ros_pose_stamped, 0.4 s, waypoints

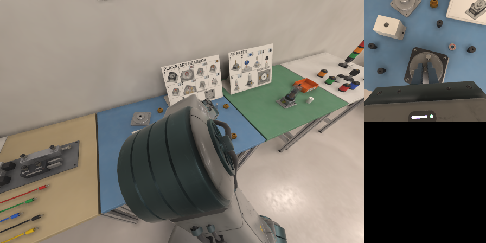R 367 355 147, 17 45 -88, 93 -36 -1, 11. Base. Head 26 50. Camera -7 185 690, 58 28 -77, 44 -90 0
pose: {position: {x: 0.3675, y: 0.3550, z: 0.1471}, orientation: {x: -0.799, y: -0.548, z: -0.204, w: 0.143}}
gripper: {position: 0.0111}
base: {forward: 0.0000, left: 0.0000, turn_left: 0.000}
head: {pan: 0.452, tilt: 0.873}

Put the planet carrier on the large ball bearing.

pose: {position: {x: 0.3674, y: 0.3550, z: 0.1299}, orientation: {x: -0.799, y: -0.547, z: -0.205, w: 0.144}}
gripper: {position: 0.0000}
base: {forward: 0.0003, left: 0.0000, turn_left: 0.000}
